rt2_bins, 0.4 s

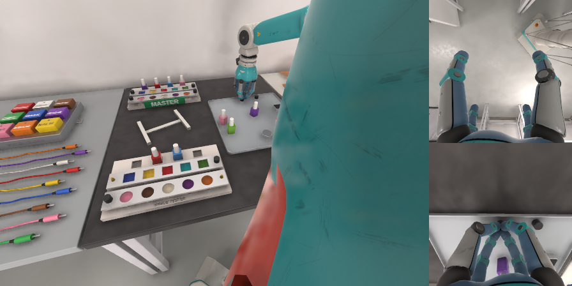R 329 -672 26, 1 0 -100, -100 2 -1, 3, tips 0 -9 123, 9 0 123, 0 8 123, -8 0 123. L 349 442 526, 0 0 -100, 0 -100 0, 126, tips 0 73 123, 73 0 123, 0 -73 123, -73 0 123. Base. Head -60 45. Camera 117 -70 376, 35 -61 -71, -87 -50 0

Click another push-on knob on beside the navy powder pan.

0 124 133 128 128 128 128 255 128 128 128 128 128 128 128 128 128 128 128 128 128 128 128 128 128 128 0 128 128 128 128 128 128 128 128 128 128 128 128 128 128 128 128 128
